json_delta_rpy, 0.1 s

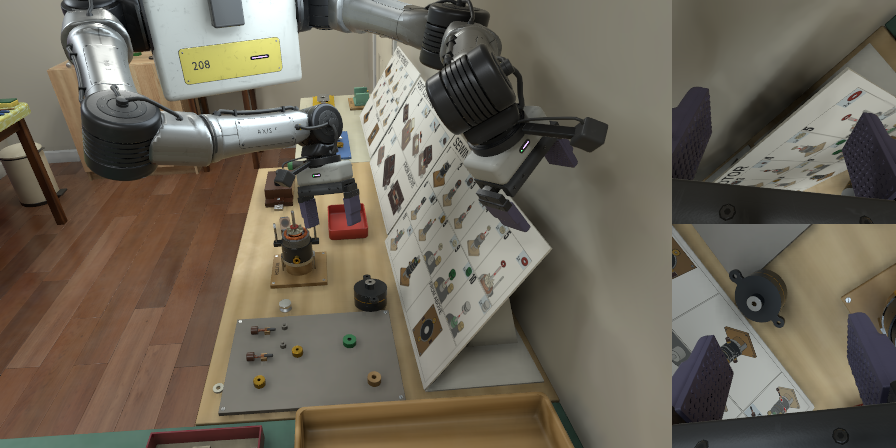R 401 83 969, 39 -4 -92, -71 -65 -28, 82. L 702 254 1131, 11 60 -79, 21 -79 -57, 94. Base. Camera 1088 -167 1415, -79 30 -53, 38 92 -5

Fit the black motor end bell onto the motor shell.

{"right": {"position": {"x": 10.7, "y": 7.6, "z": -11.7}, "rotation": {"roll": -5.0, "pitch": 0.9, "yaw": 7.1}}}
